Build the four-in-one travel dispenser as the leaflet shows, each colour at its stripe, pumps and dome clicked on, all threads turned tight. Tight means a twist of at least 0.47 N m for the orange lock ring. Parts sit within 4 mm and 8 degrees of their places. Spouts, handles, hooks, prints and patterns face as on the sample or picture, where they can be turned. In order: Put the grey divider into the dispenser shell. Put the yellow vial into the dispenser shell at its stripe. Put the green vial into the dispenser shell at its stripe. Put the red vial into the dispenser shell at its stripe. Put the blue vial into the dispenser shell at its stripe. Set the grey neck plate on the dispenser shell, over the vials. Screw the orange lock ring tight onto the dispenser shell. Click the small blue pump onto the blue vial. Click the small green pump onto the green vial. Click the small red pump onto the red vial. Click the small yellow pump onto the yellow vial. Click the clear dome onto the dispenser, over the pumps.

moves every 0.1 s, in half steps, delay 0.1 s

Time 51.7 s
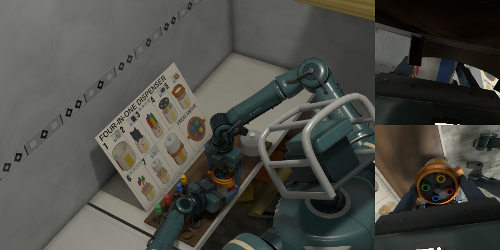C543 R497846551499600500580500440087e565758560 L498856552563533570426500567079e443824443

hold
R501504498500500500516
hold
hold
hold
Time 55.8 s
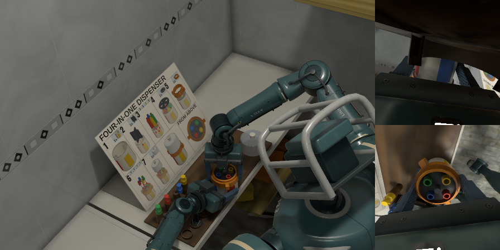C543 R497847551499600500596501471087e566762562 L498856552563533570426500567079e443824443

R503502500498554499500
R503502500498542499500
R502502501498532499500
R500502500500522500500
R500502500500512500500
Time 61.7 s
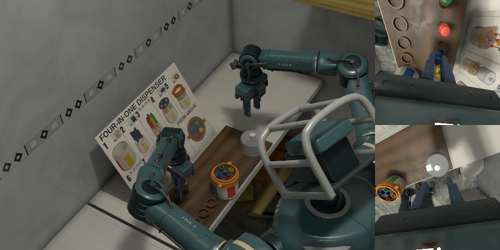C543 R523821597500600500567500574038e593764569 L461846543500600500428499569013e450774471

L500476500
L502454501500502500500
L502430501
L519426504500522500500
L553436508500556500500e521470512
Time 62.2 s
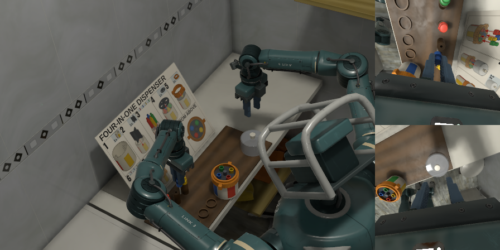C543 R523821597500600500567500574038e593764569 L462834543499600501430499571013e451768470

L578450514498580499500e531474522
L584458516497586500500
L583468515500586500500
L583480515500588500500
L570496513500574500500
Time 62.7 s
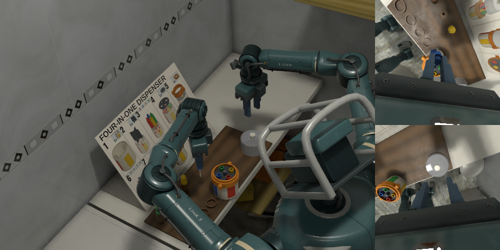C543 R523821597500600500567500574038e593764569 L483822547499600500500500600013e460764477

L547506509500550500500
L527508504500530500500e514500512
L510504503500512500500
hold
R500500500
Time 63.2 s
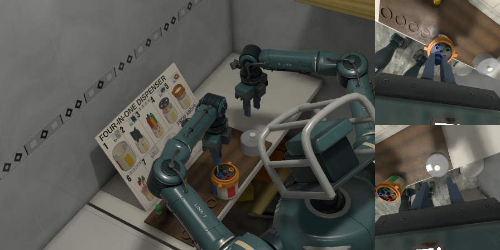C543 R523821597500600500567500574038e593763569 L493823549499600500534500594013e463765480

hold
L498506499500498500500
L500518497500496497500
L501534496501494496500
L500548497501496496500
L498550499502500497500
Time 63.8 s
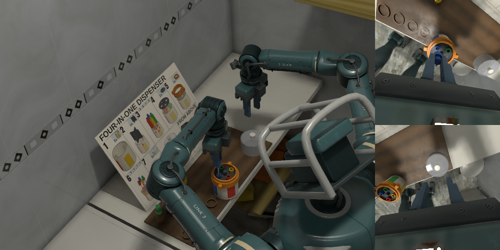C543 R523821597500600500567500574038e593763569 L493828548501600501531499595013e461769480

L500540500502500497500
L500526500
L500512500
L502504501
L503502502
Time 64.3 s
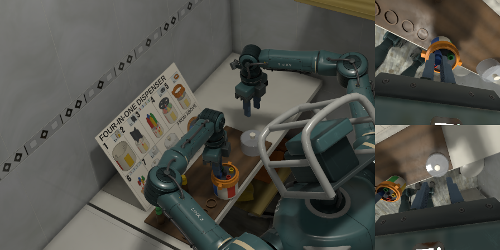C543 R523820597500600500567500574038e593763569 L492836548503600502531498595013e460772480

L505502503
L508502503
hold
L500502500499500502500
L498504499498500503500
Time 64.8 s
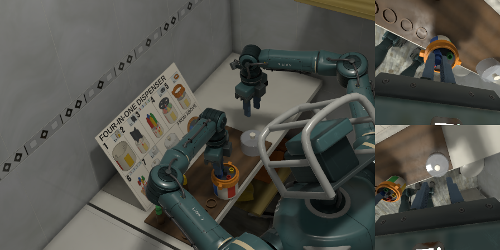C543 R523821597500600500567500574038e593763569 L493836549502600501530498595013e461773481

L497504498498500503500
hold
hold
hold
L500510500
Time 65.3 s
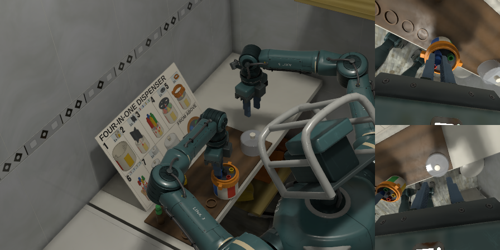C543 R523821597500600500567500574038e593763569 L493837548501600500530500595013e461773481

L498520499500498500500e502502501
L498526499
L498536499
L498544499
L500548497
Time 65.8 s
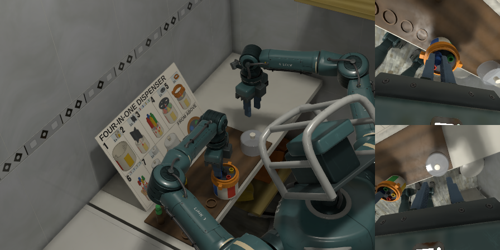C543 R524820597500600500567500574038e593764569 L493839549500600501529499596013e461773481

L500548497
L500546497
L500536497
L500524497
L500512497497500500500
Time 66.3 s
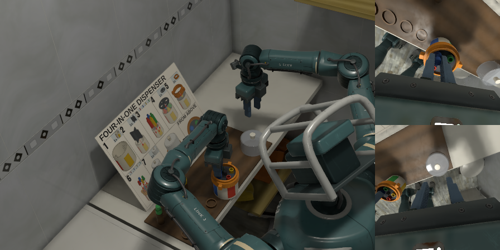C543 R524820597500600500567500574038e593764569 L493839549500600501529499596013e461773481

L500504497
L500502497
hold
hold
hold
L498502499498500499510
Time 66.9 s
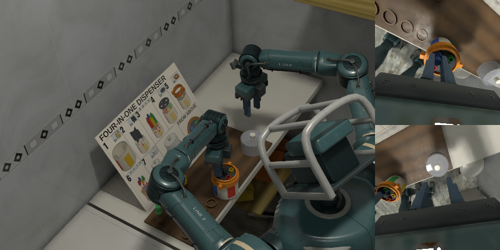C543 R523820597500600500567500574038e593764569 L493838549500600501529499596013e461773481

L498502499498500499506
hold
hold
hold
hold
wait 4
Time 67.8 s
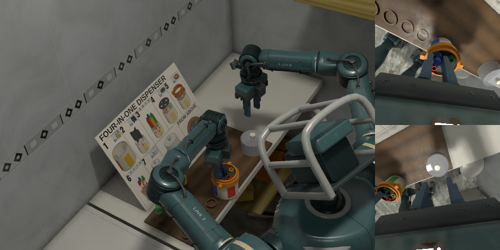C543 R523821597500600500567500574038e593764569 L493839548501600500529500596019e461773481

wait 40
L500498500
L500486500
L498468499
L489444495499502502500
L475432487500506500500e488462479
L440456470502510501500e461472458
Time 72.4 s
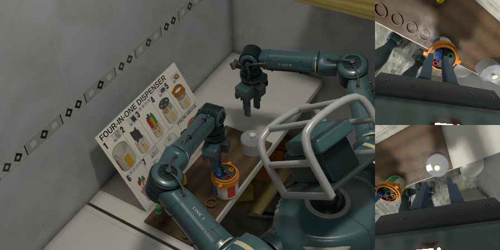C543 R523821597500600500567500574038e593764569 L490827547500600500531500595019e460767479

L409492452500516500500e440494440
L396516446500520500500e434510434
L395522445500520500500e440514433
L398524447500518500500e447516433
L399524448500518500500e455518436
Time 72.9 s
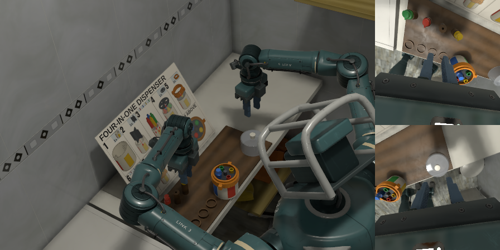C543 R523820597500600500567500574038e593763569 L463830532500600501547499588019e444769460

L405530450499518502500e463522442
L420534458499516502500e472522450
L446536472500510500500e482520470
L478530487500504500500
L493518495
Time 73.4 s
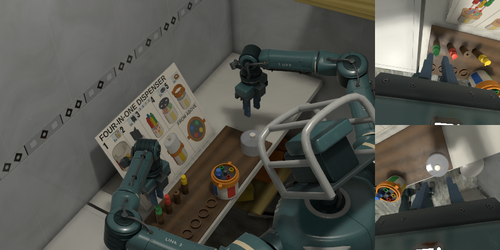C543 R523821597500600500567500574038e593764569 L445839523500600501557499582019e437774449

hold
hold
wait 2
L500514500500498500506
L502526501
L502532501498496499500
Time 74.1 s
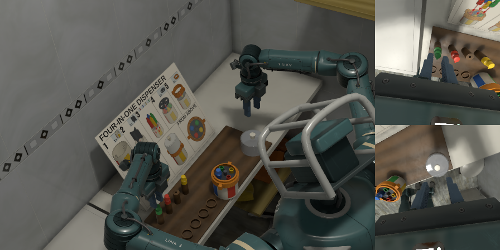C543 R523821597500600500567500574038e593763569 L445841523500600501557499582024e437776449

L500530500
L500518500500498500500
hold
L500500500
hold
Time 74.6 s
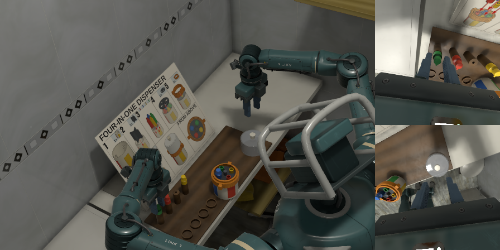C543 R523821597500600500567500574038e593763569 L445846523500600500555500583025e437778450

L500500500500500500484
hold
hold
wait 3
L500498500500500500495
L500484500
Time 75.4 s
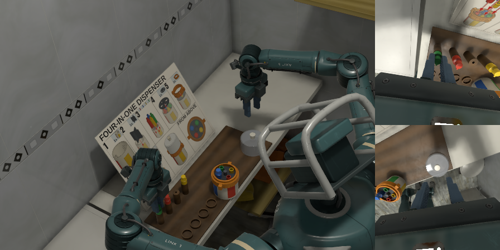C543 R523821597500600500567500574038e593763569 L445846523500600500555500583013e437778450

L500466500
L499440502
L504422505e507462497
L528418520500496500500e517454517
L557424538500490500500
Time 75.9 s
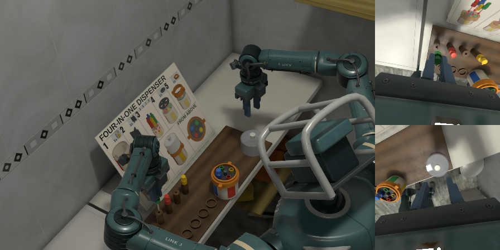C543 R523820597500600500567500574038e593763569 L448829525500600501554499584013e439770450

L582444554499488502500
L596466561499486502500
L601474565500486500500e557482575
L598478565501486498500e564482572
L598478565501486498500e569488571
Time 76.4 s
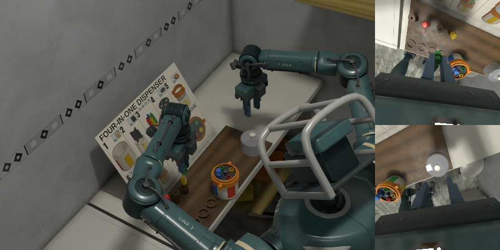C543 R523821597500600500567500574038e593764569 L473819541500600500543500590013e453764470

L600482563500486500500e576494569
L592498558502488501500e574504562
L579516551503490500500e565512551
L547530531501494498500
L517534510
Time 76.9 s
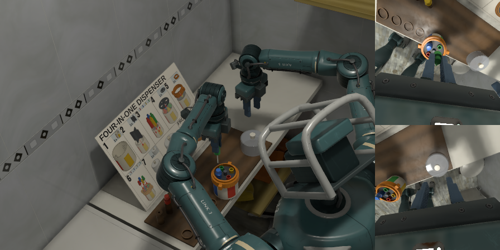C543 R523821597500600500567500574038e593763569 L495820556500600500533500594013e470765485

L503522502
hold
hold
hold
L498512499500498500500
L498526499
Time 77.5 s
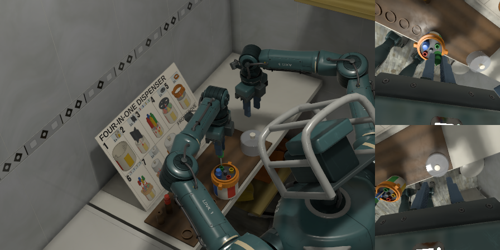C543 R523821597500600500567500574038e593764569 L495823556500600500533500594013e470767486

L500542500498498499500
L499550502497498498500
L500546500496500499500
L500532500
L500518500
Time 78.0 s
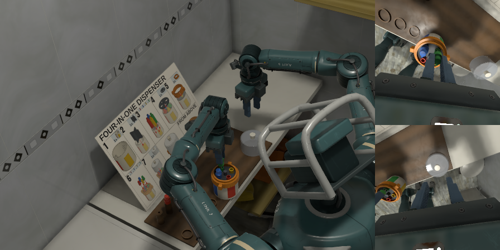C543 R523821597500600500567500574038e593764569 L495834556501600497532502595013e470774487

L500508500
L501504496
L503500492
L503498492
L503498495
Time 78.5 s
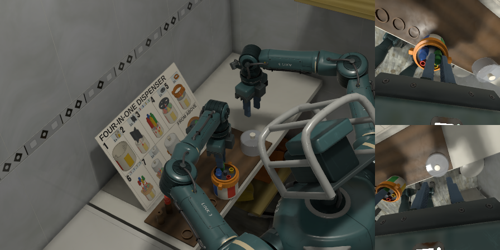C543 R523821597500600500567500574038e593764569 L495836555501600498532502595013e469774487

L501502498500500500500
L499504502502500501500
L499504502504500501500
L499504504504500501500e500492497
hold
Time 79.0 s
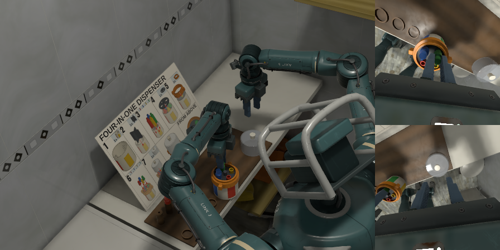C543 R523821597500600500567500574038e593764569 L495837555500600500532500595013e468773486

hold
L500498500
hold
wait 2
L499512502500498500500
L499522502
